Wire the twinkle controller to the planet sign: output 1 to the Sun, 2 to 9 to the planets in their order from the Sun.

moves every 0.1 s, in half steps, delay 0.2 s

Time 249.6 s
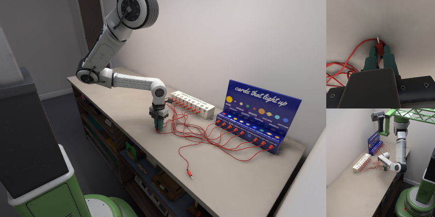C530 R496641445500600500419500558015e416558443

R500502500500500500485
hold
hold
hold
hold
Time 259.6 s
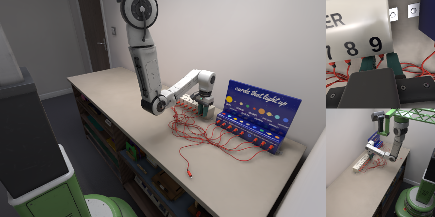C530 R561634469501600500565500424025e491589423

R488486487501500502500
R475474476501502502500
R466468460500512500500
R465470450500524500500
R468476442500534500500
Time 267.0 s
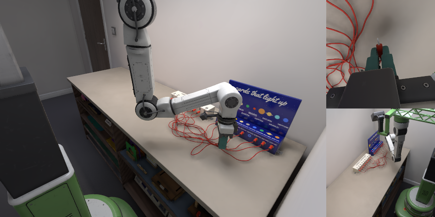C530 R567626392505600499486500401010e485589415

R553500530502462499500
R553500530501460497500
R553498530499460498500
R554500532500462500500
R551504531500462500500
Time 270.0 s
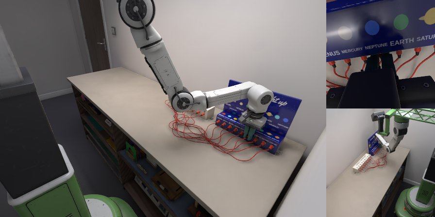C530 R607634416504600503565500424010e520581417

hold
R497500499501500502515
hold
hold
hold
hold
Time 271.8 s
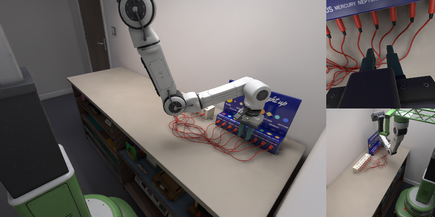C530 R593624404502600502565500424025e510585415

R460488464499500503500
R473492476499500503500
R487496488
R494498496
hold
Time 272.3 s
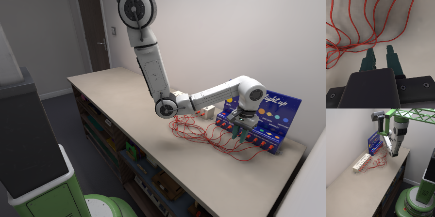C530 R583620396500600501565500424025e505586414

hold
hold
hold
hold
hold
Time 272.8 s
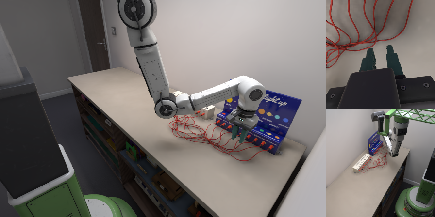C530 R583620396500600500565500424025e504586414

hold
hold
hold
hold
hold
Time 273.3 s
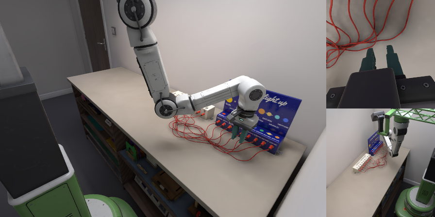C530 R583620396500600500565500424025e505586414

done
